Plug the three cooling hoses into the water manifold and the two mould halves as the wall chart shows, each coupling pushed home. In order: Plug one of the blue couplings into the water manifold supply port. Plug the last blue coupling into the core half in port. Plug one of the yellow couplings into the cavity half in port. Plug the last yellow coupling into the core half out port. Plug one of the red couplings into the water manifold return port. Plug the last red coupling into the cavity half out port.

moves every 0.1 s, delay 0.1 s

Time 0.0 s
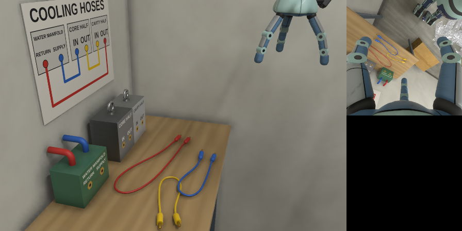C525 R566541422500600500488500401142t500418647i571541647m429541647e630467366

hold
B503497500
B512490500
B523482500
B532475500
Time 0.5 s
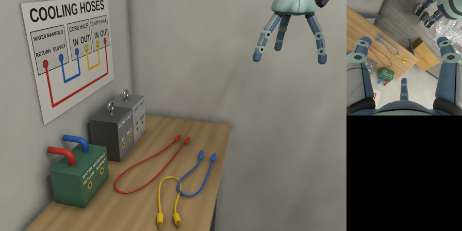C525 R563541426499600500488500401142t500418647i571541647m429541647e626467370

B536473500
B534474500
B526479500
B515488500
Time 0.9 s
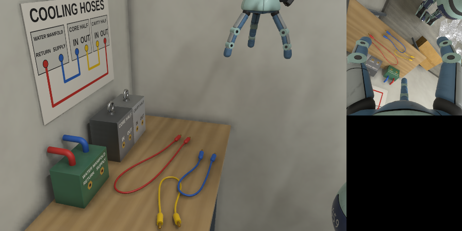C525 R549541439500600499488500401142t500418647i571541647m429541647e615467380

hold
hold
hold
hold
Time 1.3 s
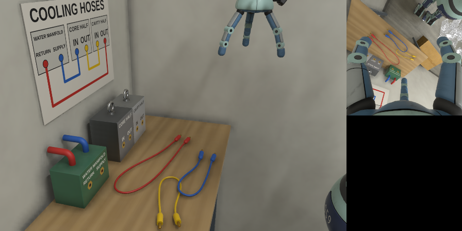C525 R548541440500600500488500401142t500418647i571541647m429541647e612467384

hold
hold
hold
Rt500504500i497499499m503498499
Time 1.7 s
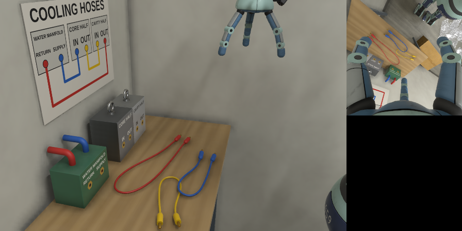C525 R548541440500600500488500401142t500418647i571541647m429541647e612467384

Rt500506501i491495502m509495502
Rt500529507i478488506m522488506
Rt500532506i479487504m522488504
Rt500533504i478487503m522488503
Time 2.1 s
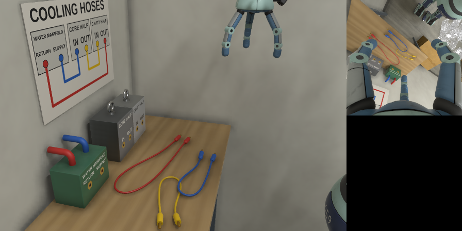C525 R548541440500600500488500401115t500436651i557533650m443533650e612467384

Rt500536497i478487500m521487500
Rt500536492i479488498m521487498
Rt500536487i483490497m517490497
Rt500534479i488493496m512493496
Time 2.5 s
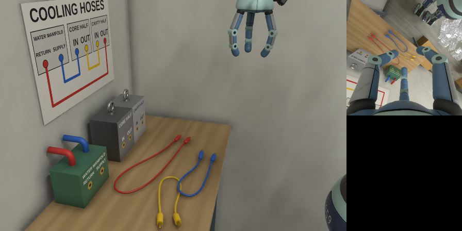C525 R548541440500600500488500401043t500482648i531518651m469518651e612467384

Rt500529478i493496497m507496497
Rt500524480m504498498
Rt500514487
R499501500t500507492
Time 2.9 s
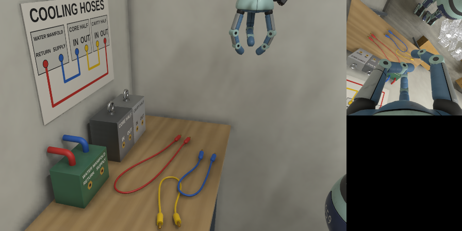C525 R548541440500600500488500401030t500518623i522513647m478513647e612467384

R495505499500503500500t500502495
R489511498499507500500t500501496
R479522496498514501500t500501496
R469532494497520501500t500500496
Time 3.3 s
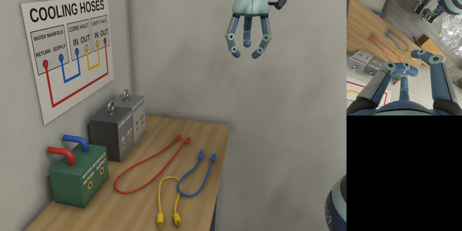C525 R544545440500600499480499402033t500523616i522513647m478513647e610467385

R462539493497524501500t500500496
R459542492497527502500
R458543491497528503500
R459543491497527503500
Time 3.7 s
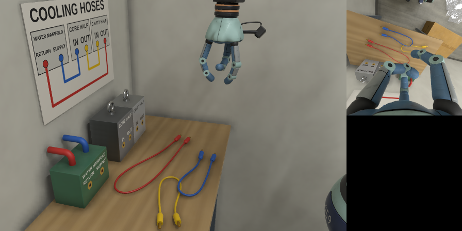C525 R528561436498600495446494416033t500523611i522513647m479513647e599470393

R459543491497527504500
R459542491498527504500t500500501
R458542490498527504500
R458543490498527505500
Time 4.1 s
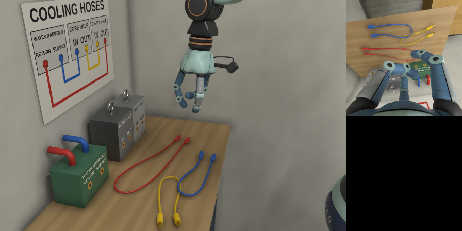C525 R510580432492599494418490444033t500523612i522513647m479512647e584475400

R458543490499528505500t500500502
R458542490499527505500
R457543489499527505500t500500502
R456543489500528505500t500500502
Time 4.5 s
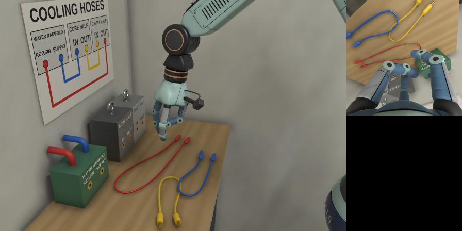C525 R490601427484599497402483486033t500523614i522513647m479512647e565487404

R456543489501528505500
R458542490501526505500t500500502
R459540490501525505500
R463535491501523504500
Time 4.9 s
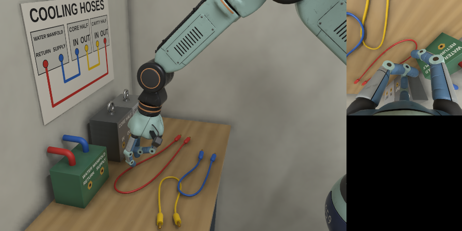C525 R474617423480598505404479521033t500523616i522513647m479512647e553498403

R473525494501517503500
R483516496501511503500
R492507498
R498502500500501501500
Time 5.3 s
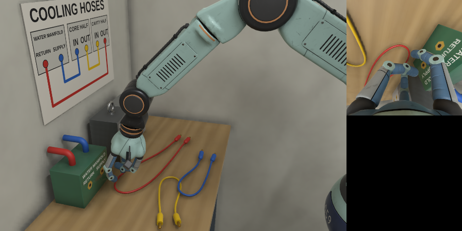C525 R463627421478597511412476541033t500523617i522513647m479512647e542511401

hold
hold
R500507498
R500515497500499500500
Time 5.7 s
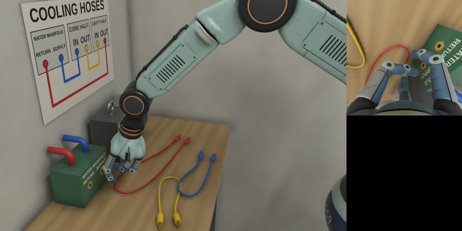C525 R463627421478597510412475541033t500523617i522513647m479512647e542511401

R500520497500498500500
R500520497500498501500
R500518498
R500514499
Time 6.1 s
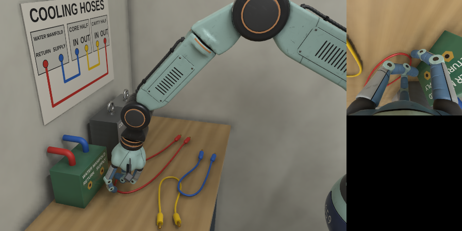C525 R463636419477597510411475539033t500523617i522513647m479512647e539516401

R500509500
R500504500
hold
hold
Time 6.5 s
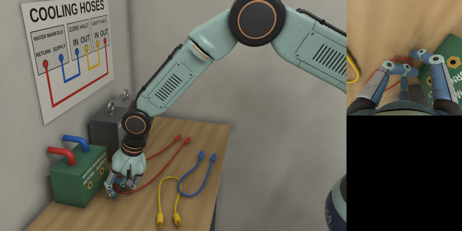C525 R463638419477597510412475539033t500523617i522513647m479512647e539517402

hold
Ri491495500m508495500
Ri488493499m512493499
Ri488493498m512493498
Ri486492496m514492496
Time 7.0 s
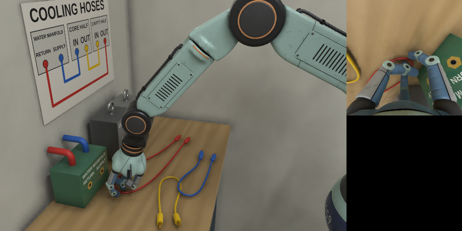C525 R463638419477597510412475539021t500523617i514508647m486508647e539517402

hold
hold
Ri496498498
hold
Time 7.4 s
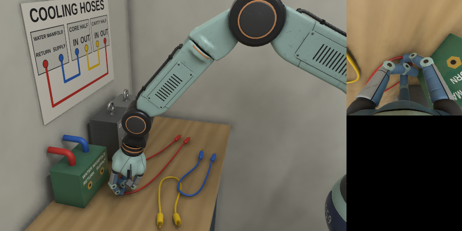C525 R463638419477597510412475539008t500523617i506502645m494502645e539517402

hold
Rt500500498
Rt500500497
hold
Ri509507502m491507502
Ri510508502m489508502
hold
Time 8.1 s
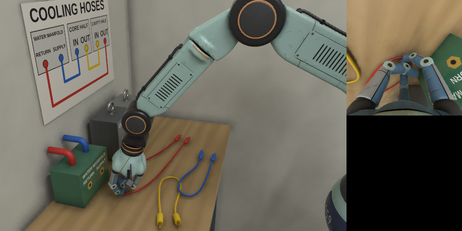C525 R463638419477597510411475539009t500523614i507503645m493503645e539517402

Rt500500501
Rt500500502i502501500m498501500
hold
Rt500500502
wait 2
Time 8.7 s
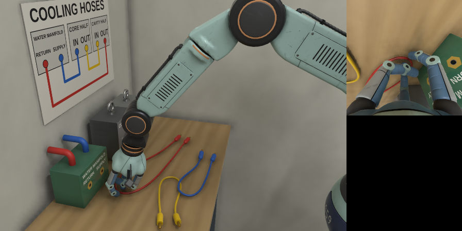C525 R463638419477597510412475539025t500523617i516510647m483510647e539517402

hold
R500502500
R500503500500500499500
hold
Ri501500500
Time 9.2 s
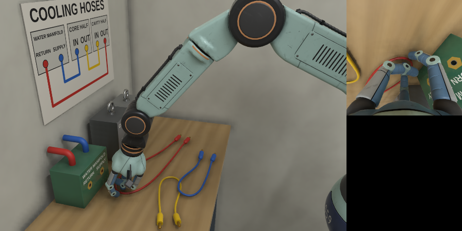C525 R463639419477597510411475539025t500523617i516510646m483510647e538518402

Ri502500500
hold
R500502500i492495500m509495500
Ri489493498m512493498
Ri490494498m510494498
Ri498498500m503497499
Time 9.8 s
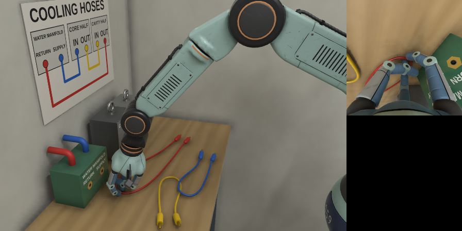C525 R463639419477597510411475539014t500523617i509505646m491506646e538518402

Ri496497499m503498499
hold
Ri497498499m502498499
Rt500500498i498498499
R501503500t500500497
Ri499499500m502499499
hold
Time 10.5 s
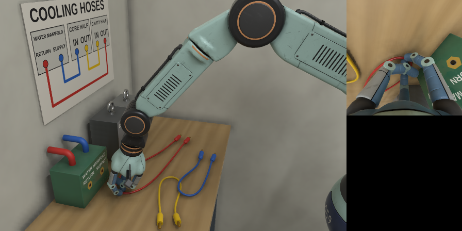C525 R463639419477597510411475539012t500523614i508504646m492505646e538518402

hold
Rt500500501m503499499
R501502500m505497498
R501498500t500500502m507496498
R502493500m508495497
R504488500500498500500
R507485500500496500500t500500498
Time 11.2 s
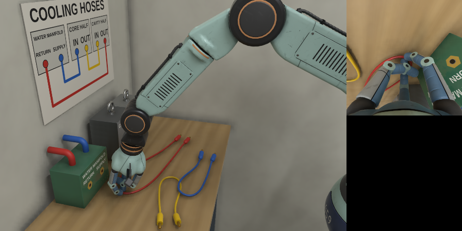C525 R463637419478597510411475539010t500523616i509503647m494503646e539517401

R508486500500495500500t500500497
R507489500500496500500
R504495500
R501498500500499500500
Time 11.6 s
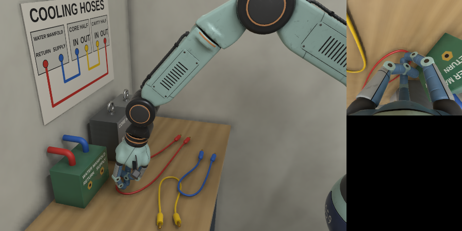C525 R467632419477597509409475534008t500523613i509503647m497501645e542511402

Rt500500501
Rt500500502
R500501501
R499504508t500500502
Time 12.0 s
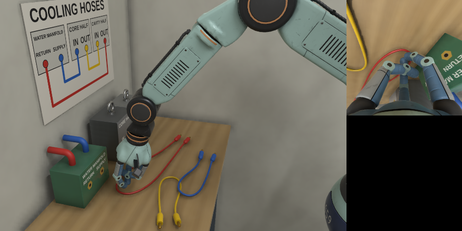C525 R467631419477597508409475533008t500523615i509503647m497500645e542511402

R498508514
R499513513t500500498
R500516507
R500512501
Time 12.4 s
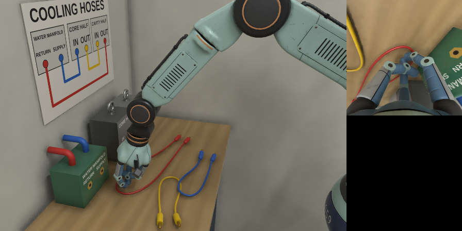C525 R466635424477597508409475533008t500523614i509503647m497500645e541514404

R499506495
R498503488
R496502481t500500501
R495500476
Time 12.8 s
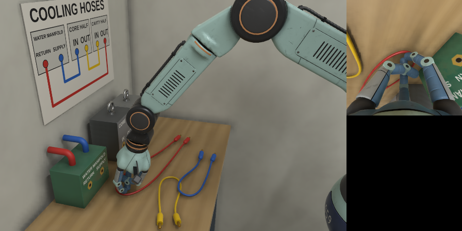C525 R465638420477597508409475533008t500523613i509503647m497500645e539516402

R495500473t500500502
R496500477t500500502
R498499484
R500494493t500500498
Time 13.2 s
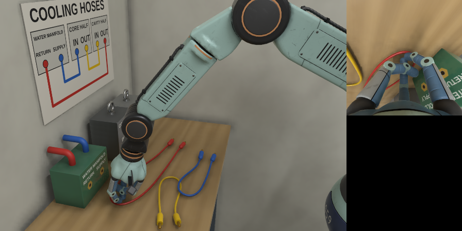C525 R464638410477597509409475533008t500523616i509503647m497500645e539516397

R502488500
R505481504
R507478504
R505485503
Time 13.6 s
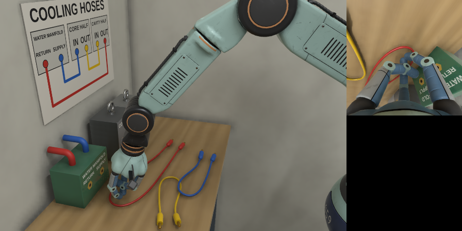C525 R465632411476597509409475533008t500523613i509503647m497500645e541512397

R502495501t500500501
hold
Rt500500502
Rt500500502i508507500m490507502
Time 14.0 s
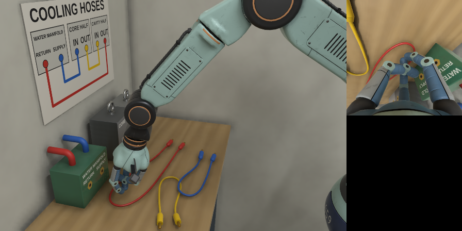C525 R466629411477597508409475533008t500524614i509503647m497500645e543509397

Ri508507499m492506500
Rt500500498i509506499m492506500
Ri508505500m490507500
Rm489507502
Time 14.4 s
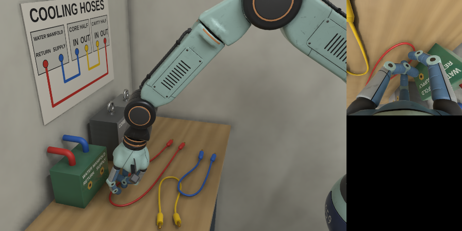C525 R466629411477597508409475533021t500524615i517510646m489506645e543509397

hold
hold
Rm498501500
Rt500500501
Rt500500502
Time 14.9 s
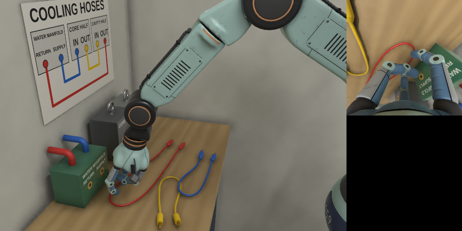C525 R466629411477597508409475533033t500524616i522512646m479512646e543509397

Rt500500502
hold
Rt500499501
R500499500
R500493500
R502486502500501500500
R509479507500506500500
R517475514500512501500
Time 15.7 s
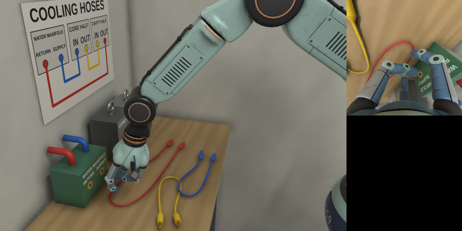C525 R466626411477597509409475533032t500523616i522512646m479512646e544507397

R527480524501519502500
R536487533502526502500
R540494537502530502500
R541498537502530502500
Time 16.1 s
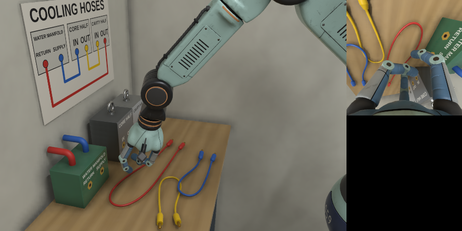C525 R478618421477596516422472556032t500523616i522512646m479512646e552497399

R542501539503531501500
R541501539504531501500
R541500539504531501500
R542500540504532501500
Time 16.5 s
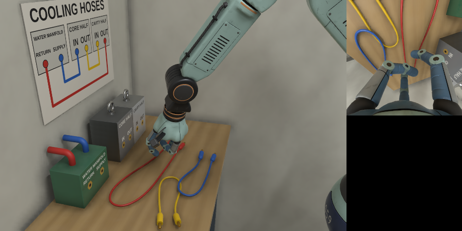C525 R496618438485595528455468584032t500523616i522512646m479512646e558493403

R542503541504532500500
R540507540503531499500
R536514536503527499500
R530519531503523499500
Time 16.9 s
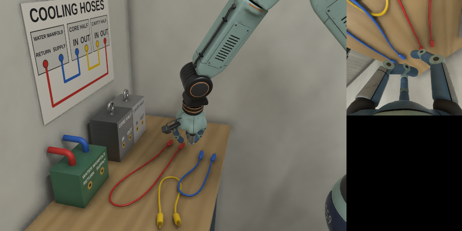C525 R514619455499593536498464593032t500523616i522512646m479512646e561492410

R520517520503515499500
R511514511502508500500
R504507504501503500500
hold
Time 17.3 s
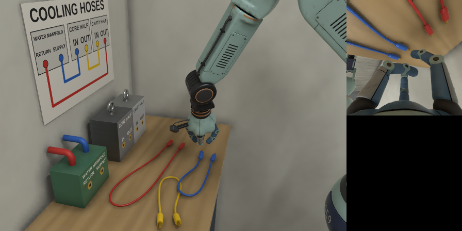C525 R523626465508592538520461590032t500523616i522512646m479512646e559496416

hold
hold
R498508499502501500500
R496517499504502499500
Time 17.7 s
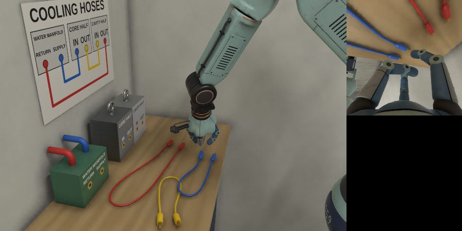C525 R523626465509592538521461590032t500523616i522512646m479512646e558497416

R495522498504502499500
R496522499503502499500
R498519499
R499515499
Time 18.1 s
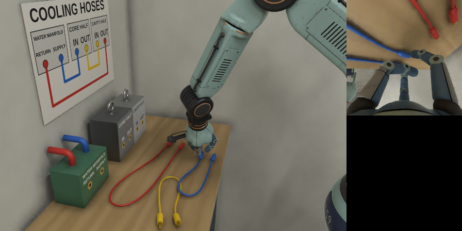C525 R522635465512590543523456587032t500523616i522512646m479512646e552504417

R500509500
R500504500
hold
hold
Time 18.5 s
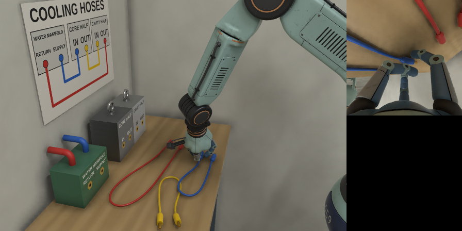C525 R522639465512590543523455587032t500522616i522512646m479512646e550507417

hold
Ri491495501m509495501
hold
Ri490495500m510494500
Ri492495499m508495499
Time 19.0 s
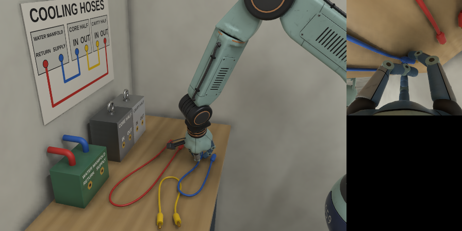C525 R522639465512590543523456587022t500523616i515509648m485508648e550507418

Ri488493497m511494497
R500501500i488493497m514493496
Ri486492495m514493495
Rm514494494
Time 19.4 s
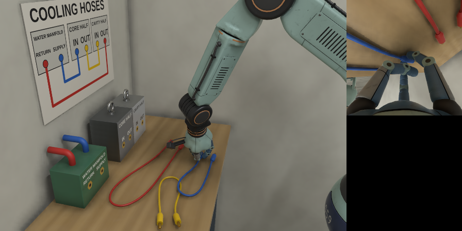C525 R522638465512589543523455586019t500523616i514507650m487506649e550507417

Ri486494494
Rm514495494
hold
hold
R500499500
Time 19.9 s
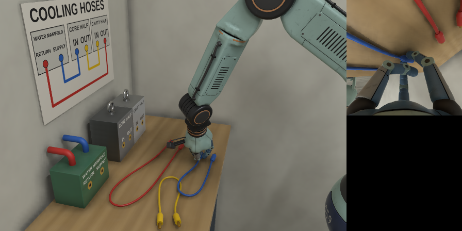C525 R522638465512589543523455586018t500522616i513506650m487506650e550507417

R500493499500499500500
R497485498500497500500
R492480497499494500500
R484479494498488500500
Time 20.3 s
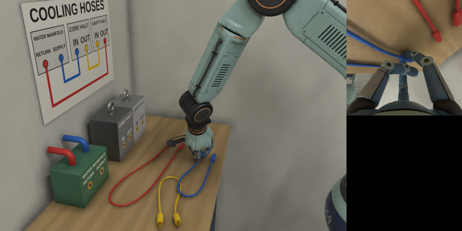C525 R521635464511589543521455587017t500523616i514503649m487503649e552504416

R477481491498482500500
R472488488498479500500
R469494486498477500500
R468497484497477500500
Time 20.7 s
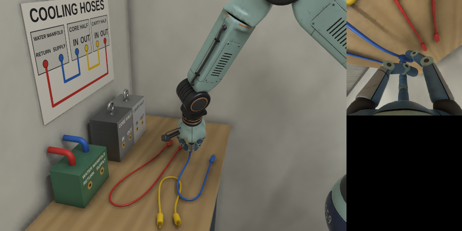C525 R512628461501591542500458591017t500523616i514503649m487503649e555499413

R468499482497477500500
R469500481497477500500
R470500480498477500500
R471500478498476500500
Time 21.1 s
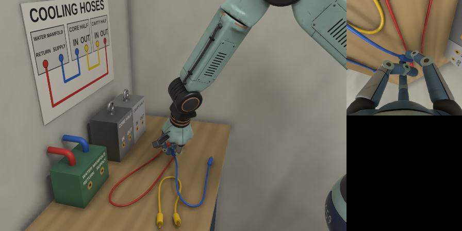C525 R498627453487592537469461587017t500523616i514503649m487503649e553500410

R473500477499477499500
R474500477499477500500
R474500477499476500500
R474500478500476500500
